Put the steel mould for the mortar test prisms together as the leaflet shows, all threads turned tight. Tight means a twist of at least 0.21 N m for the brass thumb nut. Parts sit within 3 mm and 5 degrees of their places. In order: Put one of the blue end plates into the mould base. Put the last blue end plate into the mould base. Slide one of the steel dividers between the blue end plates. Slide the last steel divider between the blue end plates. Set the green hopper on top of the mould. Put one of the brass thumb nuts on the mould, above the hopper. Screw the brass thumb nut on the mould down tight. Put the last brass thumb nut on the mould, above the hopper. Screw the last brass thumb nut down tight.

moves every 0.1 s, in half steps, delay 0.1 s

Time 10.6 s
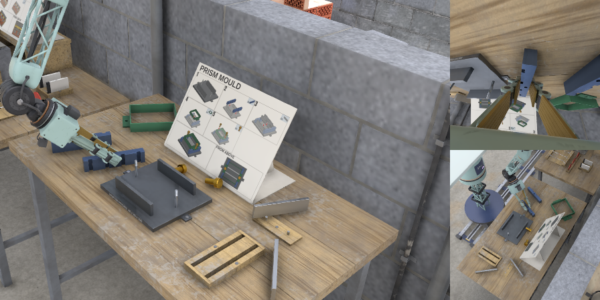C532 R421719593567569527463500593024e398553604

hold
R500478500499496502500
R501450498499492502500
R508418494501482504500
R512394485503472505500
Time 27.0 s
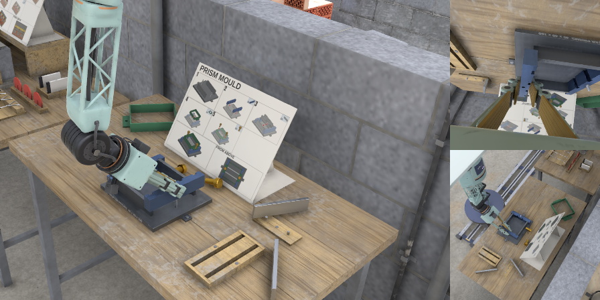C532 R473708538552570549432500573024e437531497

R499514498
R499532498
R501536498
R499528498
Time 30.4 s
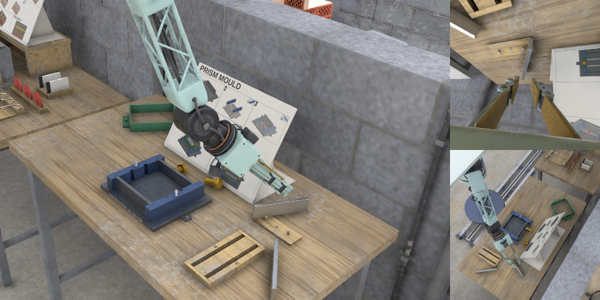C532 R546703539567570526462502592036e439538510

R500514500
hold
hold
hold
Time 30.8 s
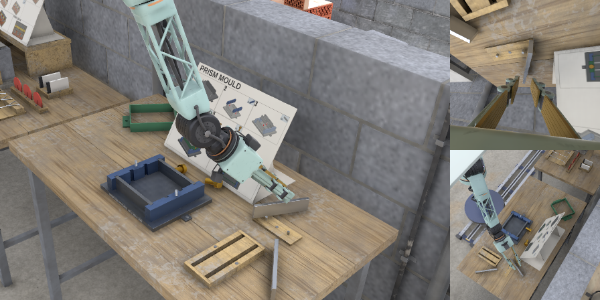C532 R547707539568569525464502593036e440541511

hold
R499526498
R499552498
R501560498500502500500
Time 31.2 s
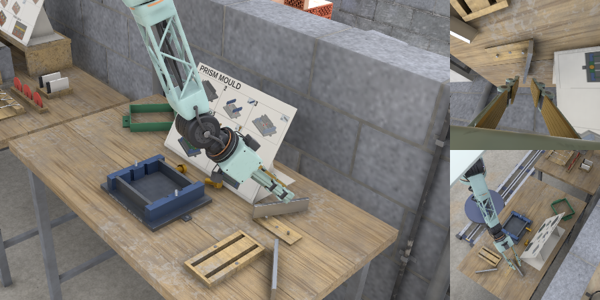C532 R547708538568569525464502593036e441543511

R501544498
R498522499
hold
hold
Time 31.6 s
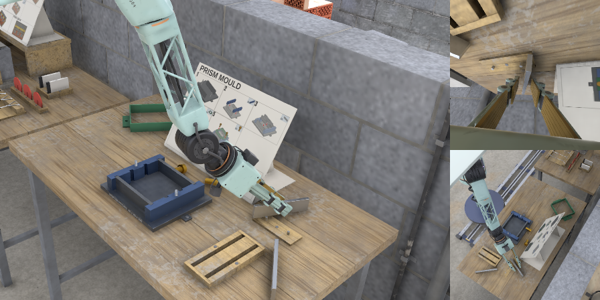C532 R547718538568569524465502594036e444551512

R500498500500500500464
hold
hold
hold
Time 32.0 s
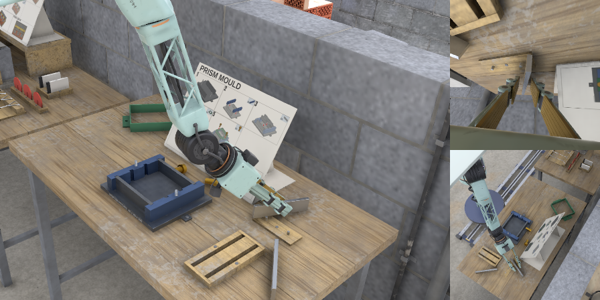C532 R547718538568569524465502594028e444551512

hold
hold
hold
hold
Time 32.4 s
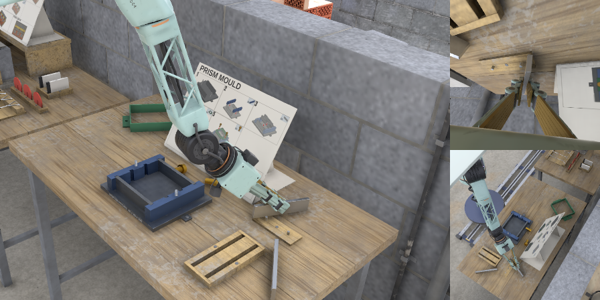C532 R547718538568569524465502594009e444551512

R498474501
R489448503500502500500
R459428507506518502500
R426428513513536506500
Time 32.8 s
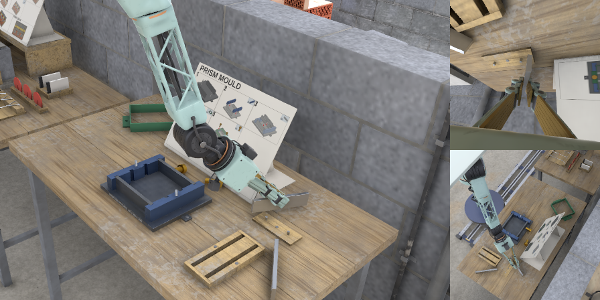C532 R545712538569569523466501594009e442546512

R404444518513544506500
R393462519509546506500
R389476520507546506500
R385480521503546505500
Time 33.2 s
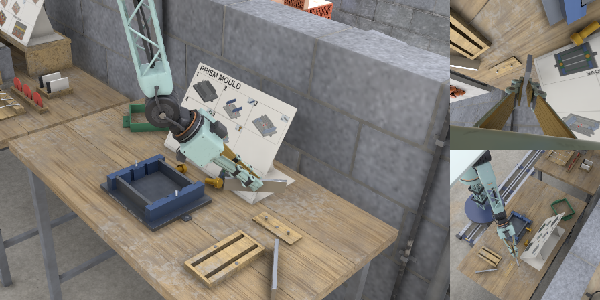C532 R525701542571570508497491600009e433530525

R383482520499546504500
R382482522497546503500
R382484522494544500500
R380484522492544500500
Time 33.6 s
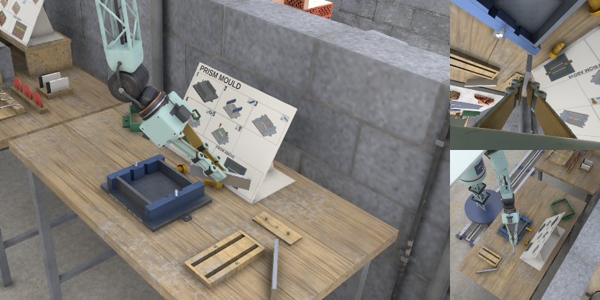C532 R500698546569571486528491595009e423522546

R380484522490544497500
R380486522488544497500
R378490521488546497500
R380498522489546495500
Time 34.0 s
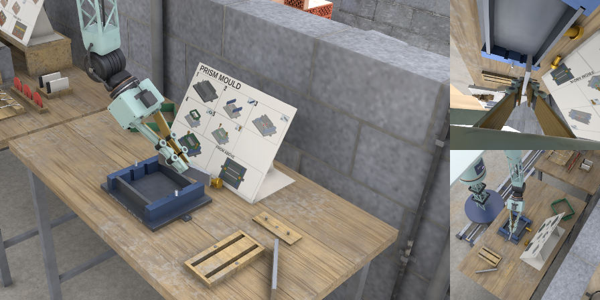C532 R475695550563568462556495583009e409520569

R393514521490536497500
R410530517489524501500
R446542508
R476542504497504503500
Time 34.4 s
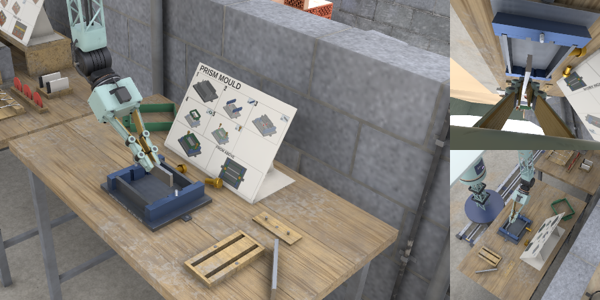C532 R455699553553564444573500568009e398526589

R494528500
R498510499
hold
R500498500
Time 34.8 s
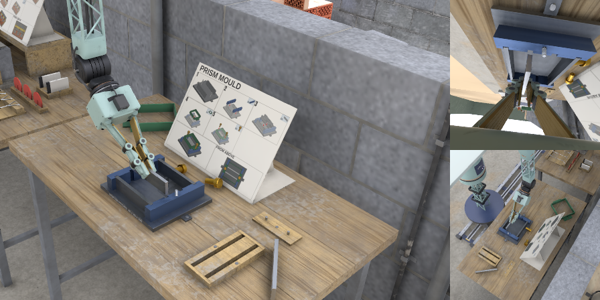C532 R453704553552564443574501568009e399533592

hold
hold
R499502502
R501508502
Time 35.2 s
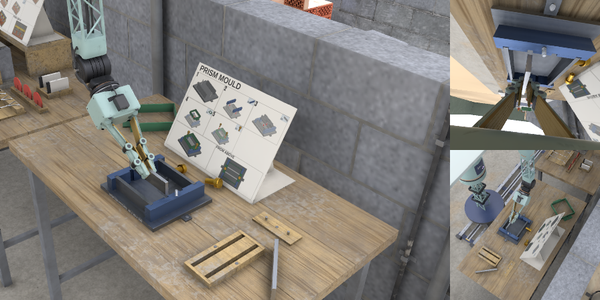C532 R453704553552564443574501568009e399532592

R501510502
R500510500
R496506499
R497502497
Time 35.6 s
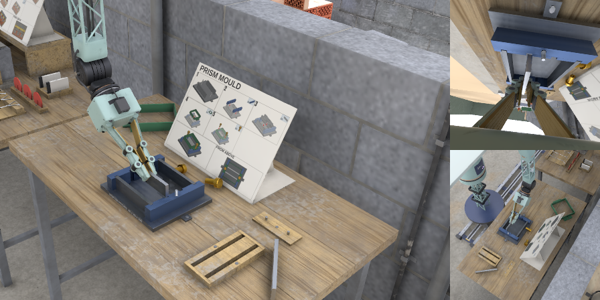C532 R453706554552564443574501568009e400535593

R496500499
R498502499
R500502500
R502502501
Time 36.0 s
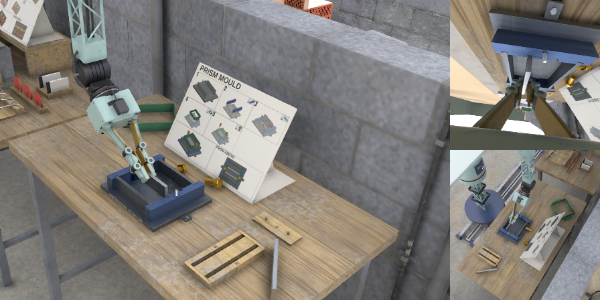C532 R453707553552564443574501568009e400535593

R501500502
hold
hold
hold
R500520500
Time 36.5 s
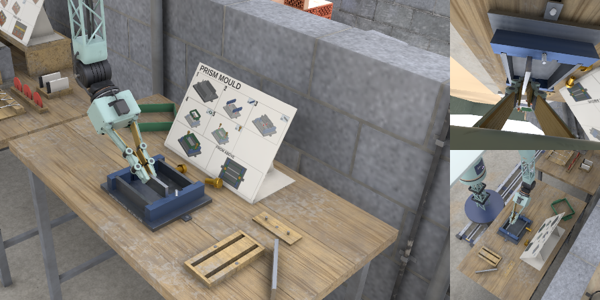C532 R453708553552564443574501568009e400536593

R500540500
R500544500
R498532501
R498514501
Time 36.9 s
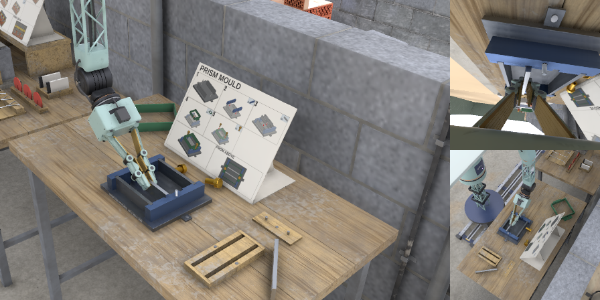C532 R454714553552564443574501568009e402543595

hold
hold
R500502500501500502515
hold
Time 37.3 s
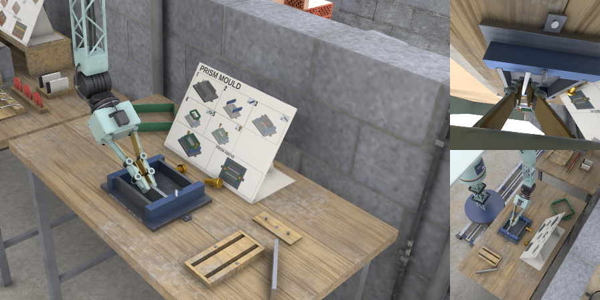C532 R453716554552563443573501568009e403545596

hold
hold
hold
hold
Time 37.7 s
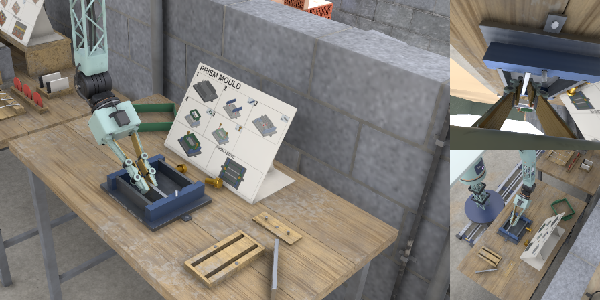C532 R453717554552564443574501568022e403545596

hold
hold
R500476500
R500452500
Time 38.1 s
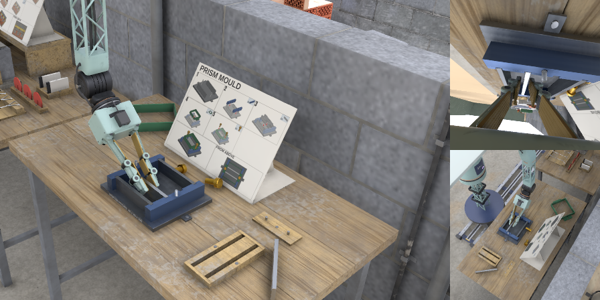C532 R453716553551564443574501568025e403544595

R500432500498500499500
R503426497496502499511
R513414489490504497500
R525404478487508494500
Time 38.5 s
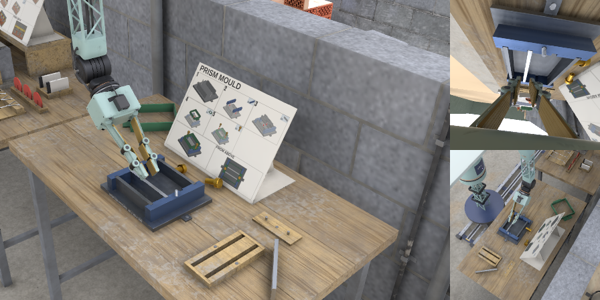C532 R454702553552563442574501568025e399533592

R545410462485514494500
R562422448485520494500
R575442437487524494500
R583456431487524494500
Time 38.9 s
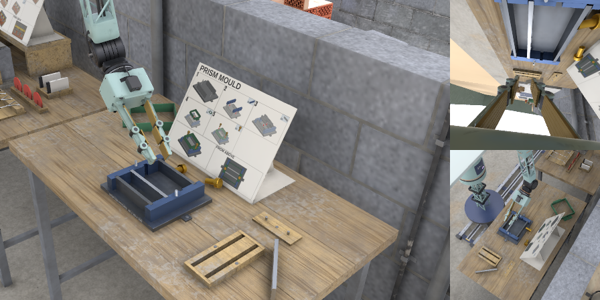C532 R464684545547557432580505559036e399522584

R588470428486526496500
R590478427488528497500
R591482425493528496500
R589482424495526497500
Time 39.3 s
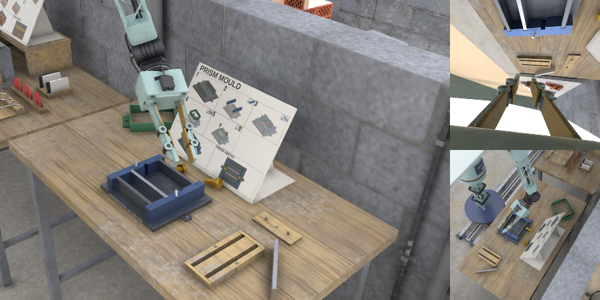C532 R482677530532552420591508541036e411526572

R589478424497526497500
R588478426497526497500
R587476424501524498500
R586474426503524497500
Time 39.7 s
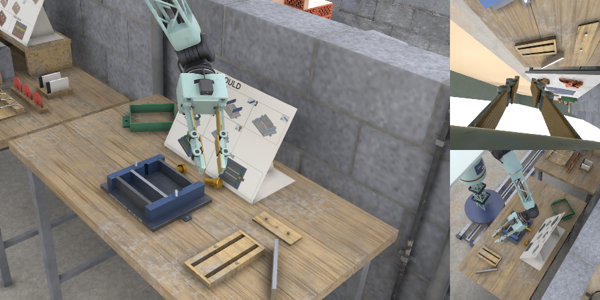C532 R501672515514551415597508521036e423534558

R586470426505524497500
R586470426507524498500
R586470426509522496500
R586468426512520495500
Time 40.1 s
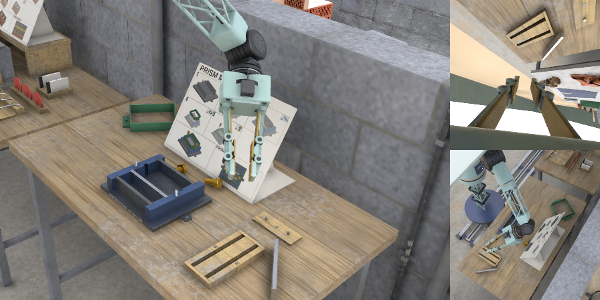C532 R519666500496556417600508501036e433543543

R583470429513516491500
R576472433511512490500
R560476448505508489500
R545482464501504488500
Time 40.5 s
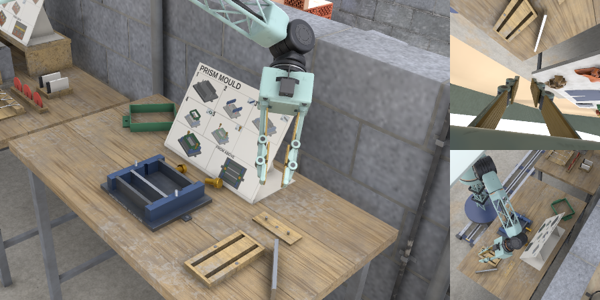C532 R535659486487564424599505488036e441552528

R524492482
hold
R502502501497496497500
R501500502
